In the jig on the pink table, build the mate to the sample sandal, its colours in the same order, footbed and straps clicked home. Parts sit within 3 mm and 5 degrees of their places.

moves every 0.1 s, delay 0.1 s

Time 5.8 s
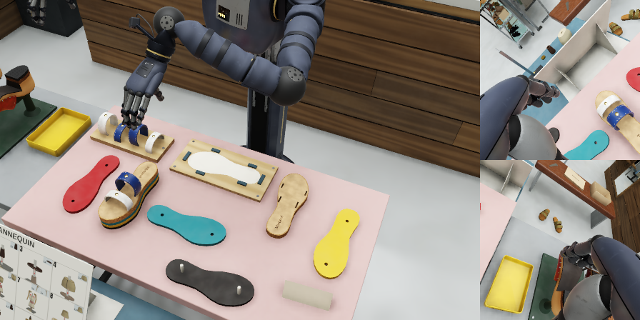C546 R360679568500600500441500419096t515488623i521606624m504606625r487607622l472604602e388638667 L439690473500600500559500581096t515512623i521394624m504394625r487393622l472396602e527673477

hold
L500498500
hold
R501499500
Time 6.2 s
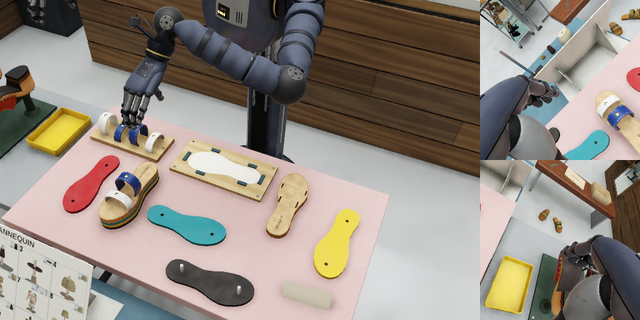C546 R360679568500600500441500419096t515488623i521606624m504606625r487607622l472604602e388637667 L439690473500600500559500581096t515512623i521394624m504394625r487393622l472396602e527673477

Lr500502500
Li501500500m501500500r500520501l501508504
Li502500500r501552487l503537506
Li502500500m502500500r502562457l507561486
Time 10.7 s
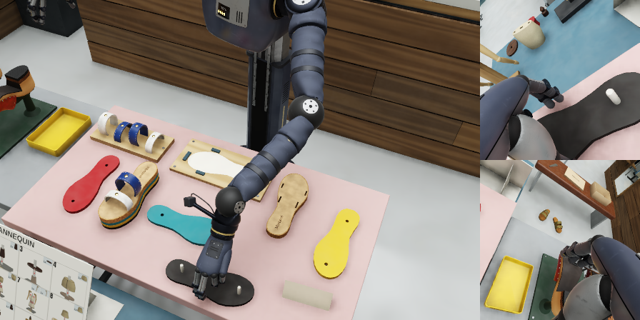C546 R360679568500600500441500419096t515488623i521606624m504606625r487607622l472604602e388637667 L481769401499600499536502593080t515501625i524406626m506406625r490460567l478461560e541700483

L500505500
L500506500
L500506500
L500506500
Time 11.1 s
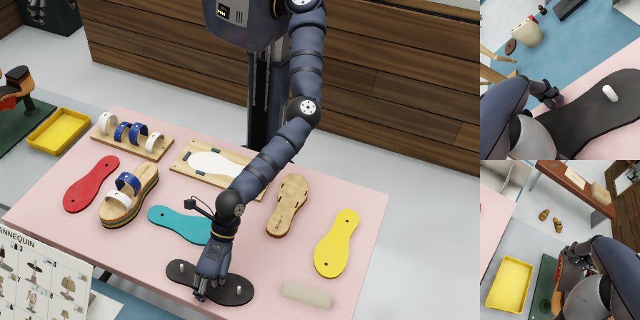C546 R360679568500600500441500419096t515488623i521606624m504606625r487607622l472604602e388637667 L481771401499600499537502593080t515501625i524406626m506406625r490460567l478461560e540701484

L500500500
Lt500497500i500502500m500502500r500500499l501500499
Lt500491501i500505501m500505500r500500497l501500498
Lt500484501i499508501m500508500l501500497
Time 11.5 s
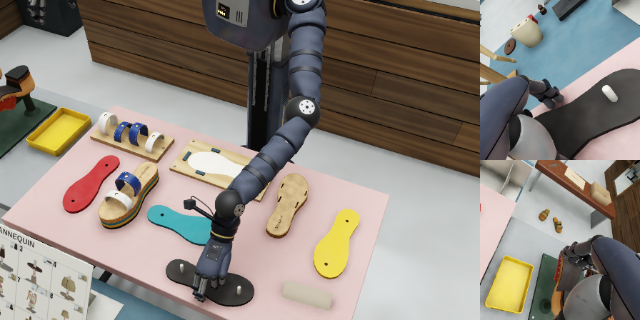C546 R360679568500600500441500419096t515488623i521606624m504606625r487607622l472604602e388637667 L481771401499600499536501593080t515501625i524406625m506406625r490460566l479461560e540701484

Lt501482501i499507501m500507500r500500497
Lt501485500i500506500m500507500r500500497l501500497
Lt500492499r500500497
L501502499t500490499i500503499m500508499r500500497l500500498
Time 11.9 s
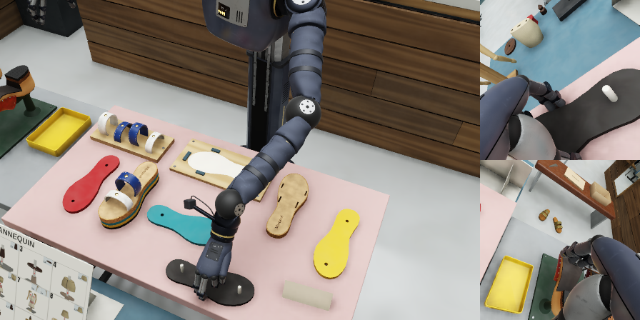C546 R360679568500600500441500419096t515488623i521606624m504606625r487607622l472604602e388637667 L481771401499600499537501593064t515491626i523414627m506411625r490460563l479461557e540701484

Lt501483498i499506499m500510498r500500497l500500498
L502502500l500500498
Lt500477497i500509499m500514498r500499497l500499498
Lt500477496i500510499m500515498l500499498
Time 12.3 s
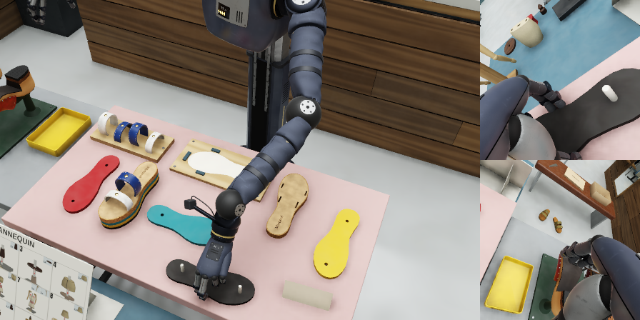C546 R360679568500600500441500419096t515488623i521606624m504606625r487607622l472604602e388637667 L481771401499600499537501593060t516490625i523417626m506413625r490460559l479461554e540701484

Li500510499
Lt500476496i499510499m500515498r500499499l500499499
hold
hold
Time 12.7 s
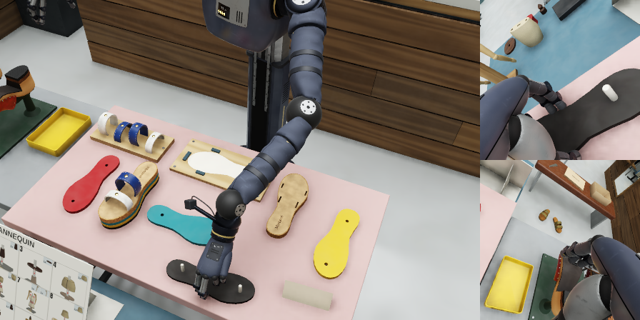C546 R360679568500600500441500419096t515488623i521606624m504606625r487607622l472604602e388637667 L481771401499600499537501593054t516488624i523421625m506417625r490459557l478459551e540701484

Lm500512498r499499499l500499499
Lt500474496i500510499m500514498
hold
L500501499
L500492499
L500480499
L501465503500503500500i499509499m499514497r500499500
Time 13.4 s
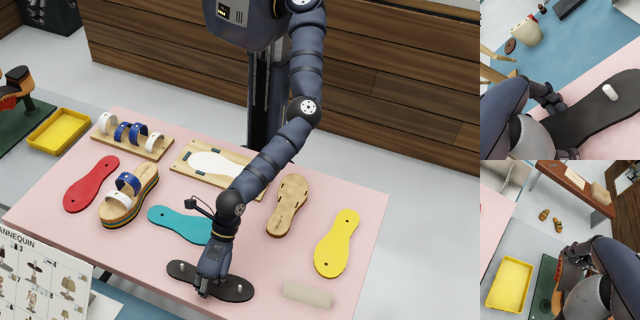C546 R360679568500600500441500419096t515488623i521606624m504606625r487607622l472604602e388637667 L481770401499600499536501593049t515485624i524423625m507419625r490458556l478458551e541701483

L501454510500509500500
L502459520500518500500
L503473530500527500500
L503485535500532500500
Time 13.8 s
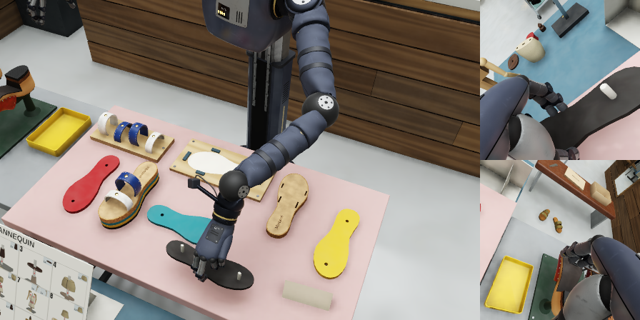C546 R360679568500600500441500419096t515488623i521606624m504606625r487607622l472604602e388637667 L481754405499600499549502587047t515484625i524423625m506420625r490457556l478458551e552696482

L503489535501533500500e528492503
L502492535501534500500
L502493536501534500500
L502495537501533500500
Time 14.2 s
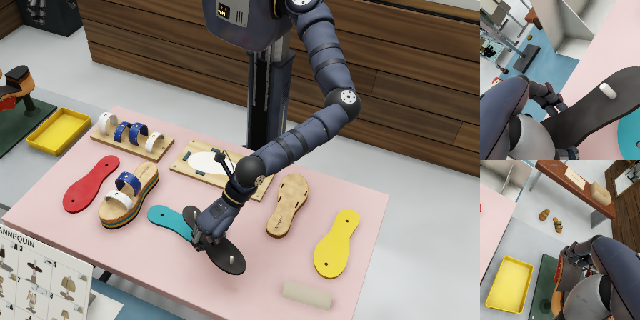C546 R360679568500600500441500419096t515488623i521606624m504606625r487607622l472604602e388637667 L483748420499600499584501554047t515484625i524424625m506421625r490457556l478458551e565693483

L503495536501533501500
L503497536501534501500
L503498535501534500500
L502499536501534500500
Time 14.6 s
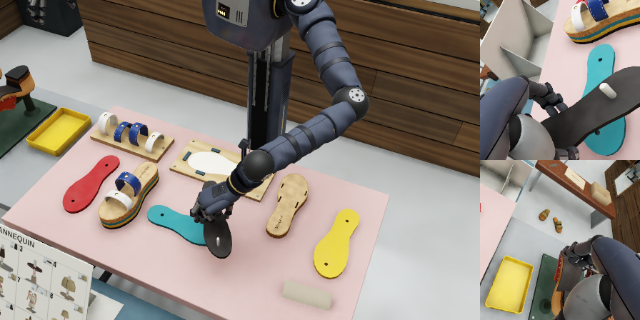C546 R360679568500600500441500419096t515488623i521606624m504606625r487607622l472604602e388637667 L483746436499600499600501508046t515484624i524424625m506421625r490457556l478458551e570693485

L502499536501534500500
L502499536500533500500e495500498
L502500536500533500500e494500498
L503501536501533500500e491502498
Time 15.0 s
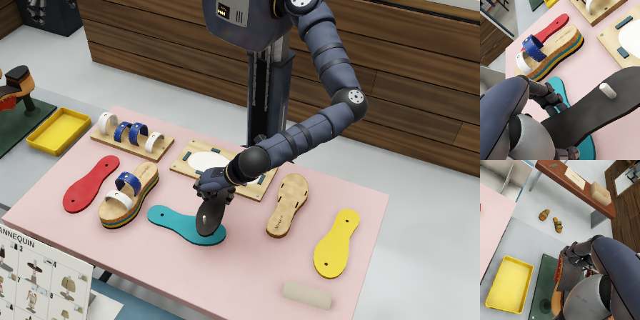C546 R360679568500600500441500419096t515488623i521606624m504606625r487607622l472604602e388637667 L484746451499600500591501459046t515484624i524424625m506421625r490457556l478458551e569694485

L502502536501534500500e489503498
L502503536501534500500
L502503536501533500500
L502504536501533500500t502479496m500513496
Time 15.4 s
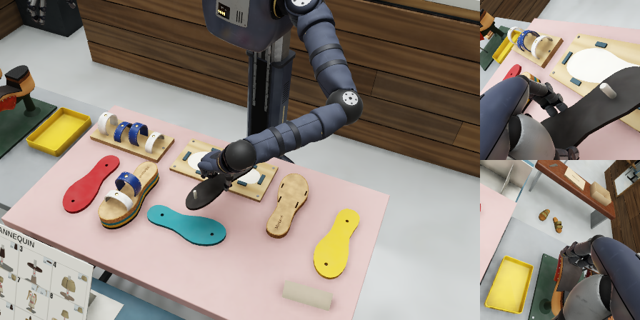C546 R360679568500600500441500419096t515488623i521606624m504606625r487607622l472604602e388637667 L485747467499600500561501421046t515484624i524424625m506421625r490457556l478458551e565695484

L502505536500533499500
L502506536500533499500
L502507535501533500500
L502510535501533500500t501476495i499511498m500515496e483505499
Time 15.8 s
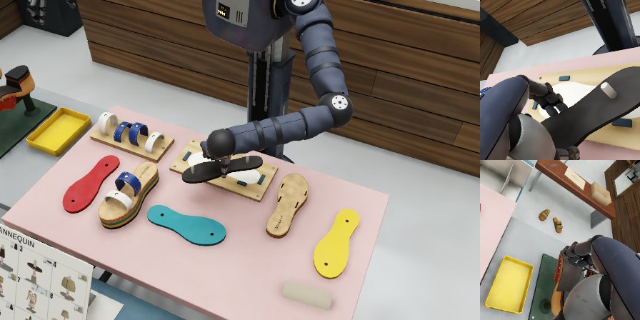C546 R360679568500600500441500419096t515488623i521606624m504606625r487607622l472604602e388637667 L486749482500600501515501401046t516484625i524424625m506422625r490457556l478458551e559698484

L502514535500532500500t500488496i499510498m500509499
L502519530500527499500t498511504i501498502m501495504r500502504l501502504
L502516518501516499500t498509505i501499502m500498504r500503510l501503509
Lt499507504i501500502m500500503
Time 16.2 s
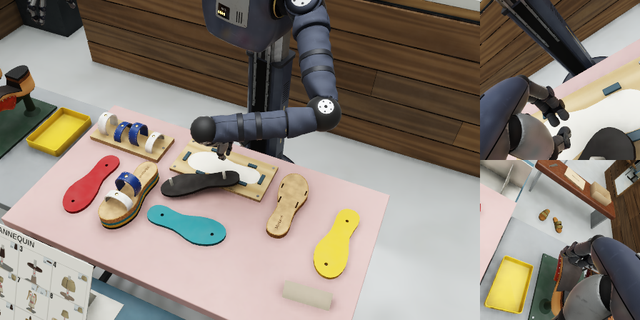C546 R360679568500600500441500419096t515488623i521606624m504606625r487607622l472604602e388637667 L487755497500600501469501405010t516461620i523436624m506436623r490458557l478459551e552701484

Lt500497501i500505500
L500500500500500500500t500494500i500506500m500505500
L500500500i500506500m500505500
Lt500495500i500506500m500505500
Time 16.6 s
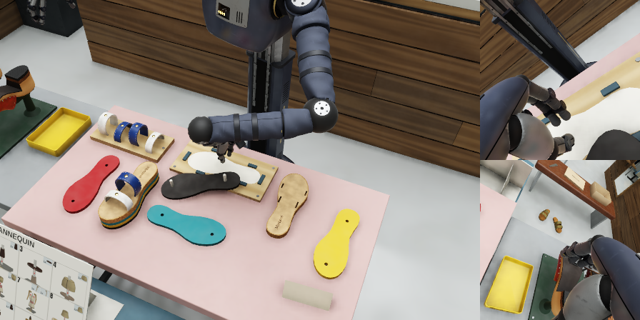C546 R360679568500600500441500419096t515488623i521606624m504606625r487607622l472604602e388637667 L487757498501600502464502407014t515466625i524438626m506437626r490460566l479461559e551702484

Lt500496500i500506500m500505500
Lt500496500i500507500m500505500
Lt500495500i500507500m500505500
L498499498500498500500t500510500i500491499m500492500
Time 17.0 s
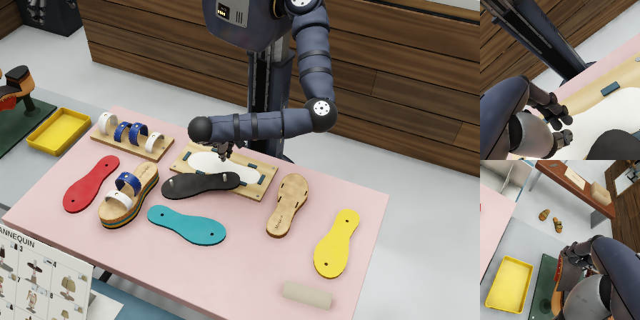C546 R360679568500600500441500419096t515488623i521606624m504606625r487607622l472604602e388637667 L487757498501600502464502407002t515461625i524445626m506443626r490460566l479461559e551702484

L493498494501495499500t500520500i500480500m500482500
L486495488501490498500t500527500i501474500m500475500
L478493480502484497500t500528500i500472500m500474500
L473494474503479496500t500525499i500475499m500476499
